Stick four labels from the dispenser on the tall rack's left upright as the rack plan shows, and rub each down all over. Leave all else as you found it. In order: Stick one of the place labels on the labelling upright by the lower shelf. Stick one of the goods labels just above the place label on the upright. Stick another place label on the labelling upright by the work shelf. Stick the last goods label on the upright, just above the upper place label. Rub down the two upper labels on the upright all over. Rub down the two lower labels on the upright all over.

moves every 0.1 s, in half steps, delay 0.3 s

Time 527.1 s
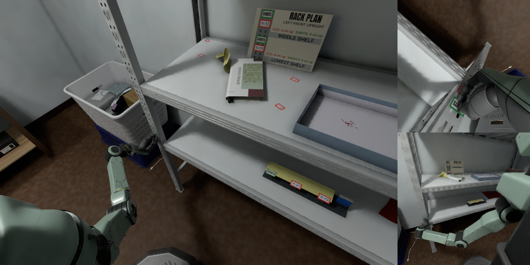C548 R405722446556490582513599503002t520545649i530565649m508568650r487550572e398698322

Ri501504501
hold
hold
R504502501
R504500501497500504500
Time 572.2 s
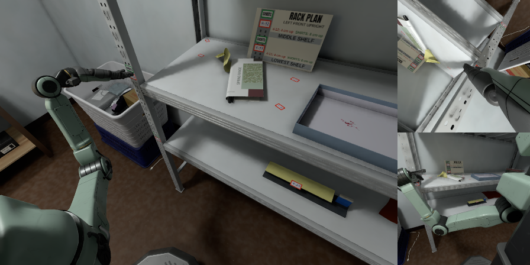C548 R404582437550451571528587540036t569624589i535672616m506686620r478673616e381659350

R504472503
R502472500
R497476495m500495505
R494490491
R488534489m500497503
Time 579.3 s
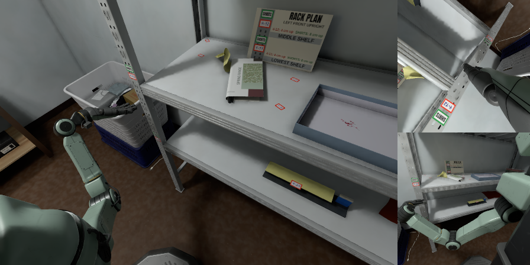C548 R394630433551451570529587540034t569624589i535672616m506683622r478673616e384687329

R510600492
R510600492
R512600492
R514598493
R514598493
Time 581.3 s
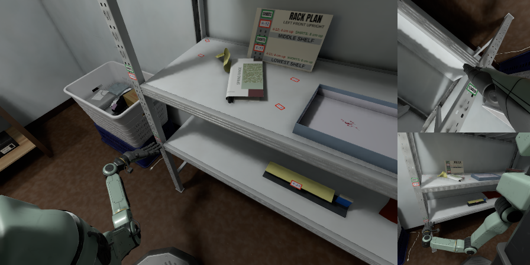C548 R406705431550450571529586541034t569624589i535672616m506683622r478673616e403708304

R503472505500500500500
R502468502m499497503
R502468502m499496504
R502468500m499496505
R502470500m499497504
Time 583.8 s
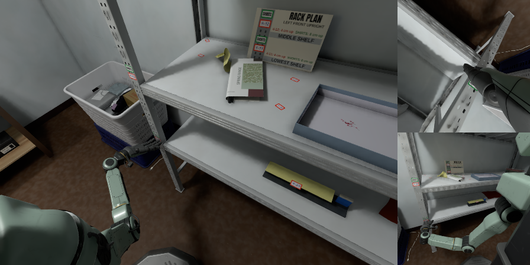C548 R406701436550451572528587540036t569624589i535672616m506686619r478673616e402706308

R502468502m500495505
R502466502m499495505
R502466500m499495506
R502466500
R502468500m500495506
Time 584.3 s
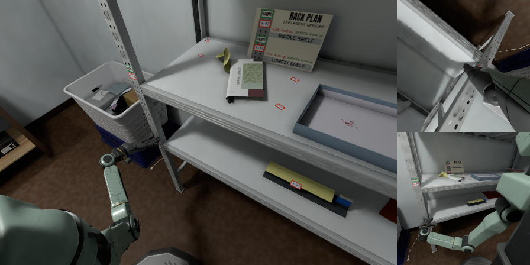C548 R406693436550452572528588539035t569624589i535672616m506685620r478673616e401706309

R502468500
R497474495
R492486490m501495505
R488532489m501497503
R487578493m500502498
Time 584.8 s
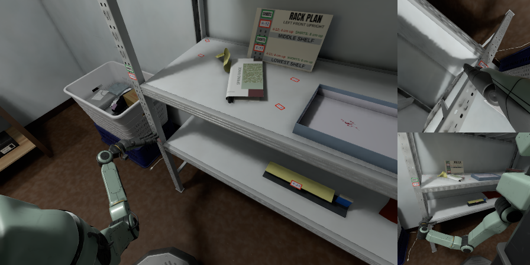C548 R406686436550452572528588539034t569624589i535672616m505683622r478673616e401705310

R491596502m500504496
R496588509
R500552508m500502498
hold
R500500500
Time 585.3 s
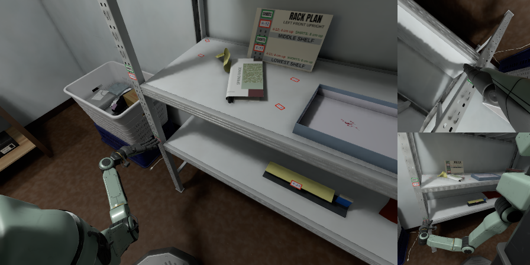C548 R403701435550450571529587541034t569624589i535672616m506682623r478673616e400706308

hold
R502500500
R505494507
R508486512
R506480509
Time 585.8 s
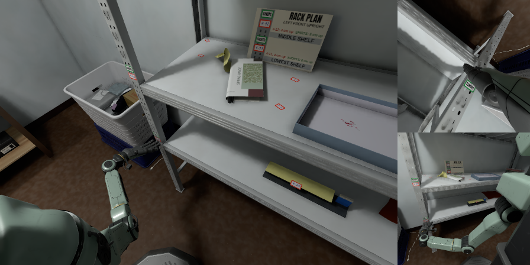C548 R403705435550450571529587541035t569624589i535672616m506684622r478673616e400706309

R504474503m500499501
R502468502
R502468502m500497503
R502468502m500496504
R500468502m500496505
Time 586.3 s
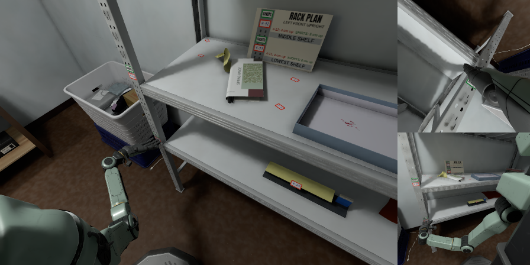C548 R404701437550451572528587540036t569624589i535672616m506686619r478673616e400705310

R500468502m500496505
R500468502m500496505
R502468500m500495506
R502468500m500495506
R502468502
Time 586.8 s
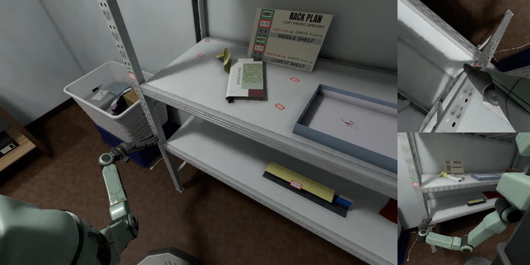C548 R404693437550452572528588539035t569624589i535672616m506686620r478673616e400705310

R500468502m500495505
R497474495
R492490488
R488536489m500497503
R487578495m500502498
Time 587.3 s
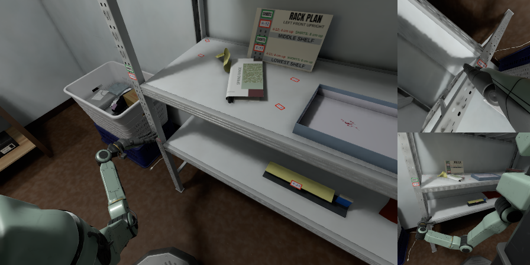C548 R404685437550452572528588539034t569624589i535672616m506683623r478673616e399704311

R491594504m500504496
R496586511
R503546515
R509504514
R508480510
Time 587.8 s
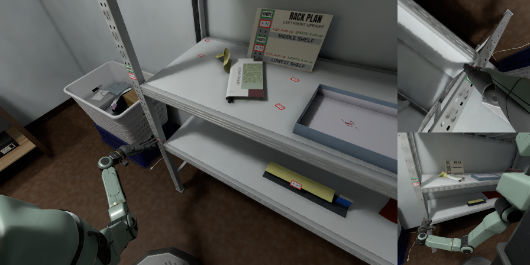C548 R401701436550450571529587541034t569624589i535672616m506683623r478673616e399705310

R505472503
R504470503
R502470502m500497504
R502468500m500496505
R502466500m500495506
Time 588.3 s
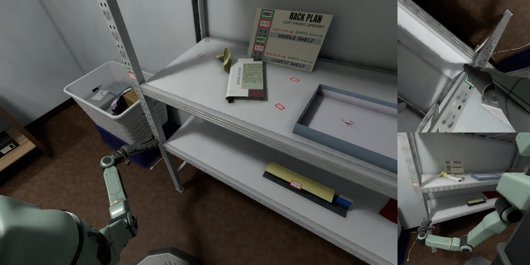C548 R402701438550451572528587540036t569624589i535672616m506686619r478673616e399704311

R502468502
R502468502502500498500m500495505
R502468500m500495506
R502466500
R502466500m500496505
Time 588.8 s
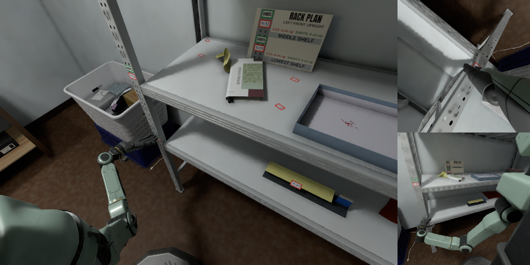C548 R402693439550452572528588539035t569624589i535672616m506685620r478673616e399704312

R502468500
R499474496
R494488491m500496504
R488534489
R487580493m500501498
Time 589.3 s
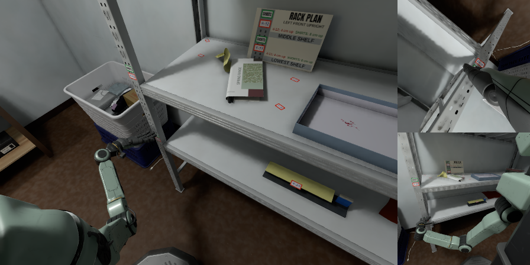C548 R402686438550452572528588539034t569624589i535672616m506683623r478673616e398703313

R489596502m500504496
R496586509
R498552508m500502498
hold
hold
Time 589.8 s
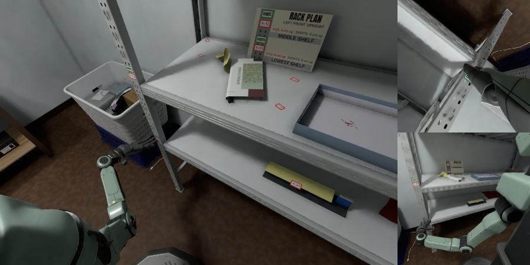C548 R399701437550450571529587541034t569624589i535672616m506683623r478673616e398704311

R500498500
R502498502
R507494507
R510488512
R506480509
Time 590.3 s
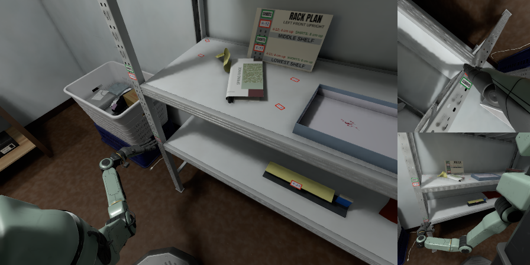C548 R399705438550450571529587541034t569624589i535672616m506684622r478673616e398704312

R504472503
R502468502
R502470502m500497504
R502470500
R502470500m500496505
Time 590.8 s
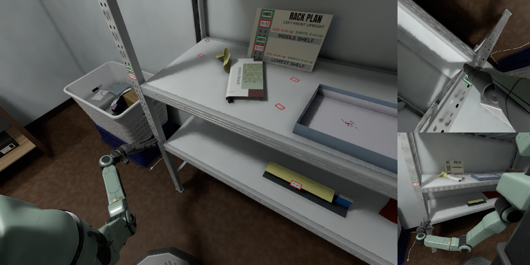C548 R400700440550451572528587540036t569624589i535672616m506686619r478673616e398703313

R502470502m500497504
R502468502
R502468500m500496505
R504470501m500495505
R504470501
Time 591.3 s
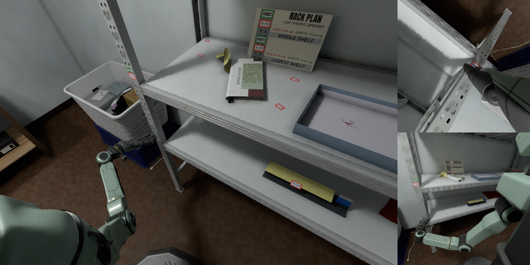C548 R400693440550452572528588539036t569624589i535672616m506686620r478673616e397703313

R502470500
R497476495m500496504
R492488488
R488524487
R484558491m500502498
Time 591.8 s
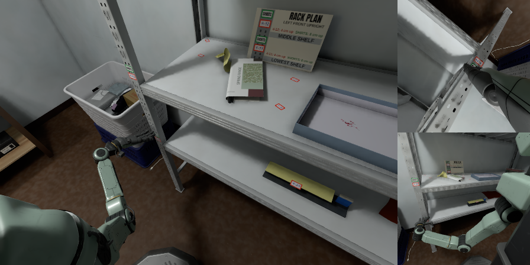C548 R400685440550452572528588539034t569624589i535672616m506683622r478673616e397702314

R479574492
R479576492m500503497
R481574492
R483568494
R489542496
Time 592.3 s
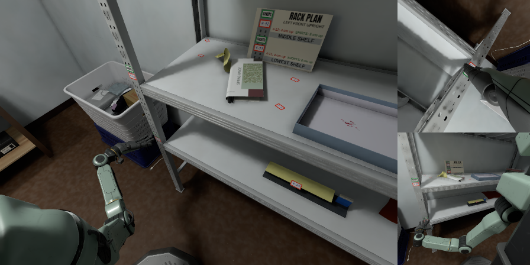C548 R396697437550450571529587541034t569624589i535672616m506683623r478673616e396703312

hold
hold
hold
R492500488
R481500472
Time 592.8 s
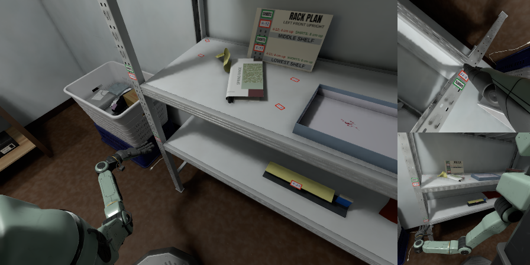C548 R392708436550450571529587541035t569624589i535672616m506684622r478673616e395703312

R468500455
R460498445
R457500438
R459500441
R467500451
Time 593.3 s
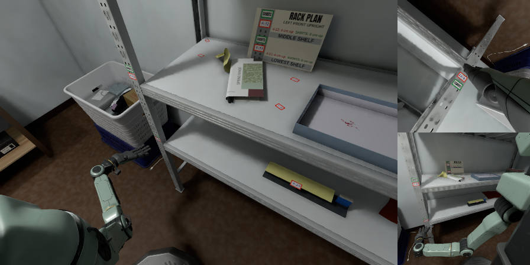C548 R387708429550451572528587540035t569624589i535672616m506684622r478673616e394704308

R476498467
R487498483
hold
R500500500
hold
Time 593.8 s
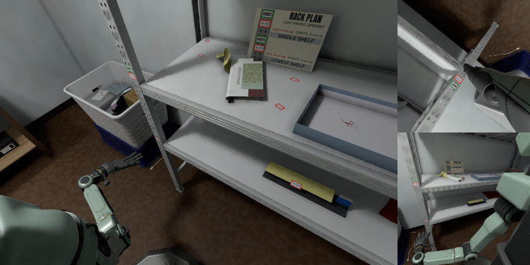C548 R378708416550451572528587540035t569624589i535672616m506684622r478673616e393707300

hold
hold
hold
hold
hold
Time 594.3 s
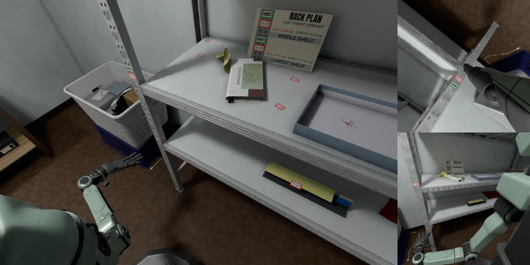C548 R378708416550451571528587540035t569624589i535672616m506684622r478673616e393707300

hold
hold
hold
hold
hold
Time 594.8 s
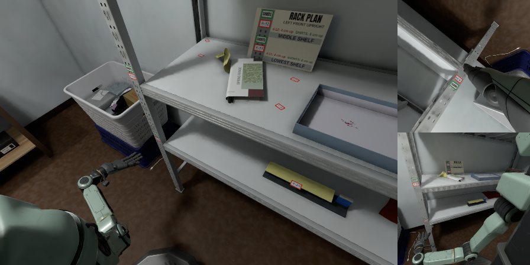C548 R378708416550451571528587540035t569624589i535672616m506684622r478673616e393707300

done
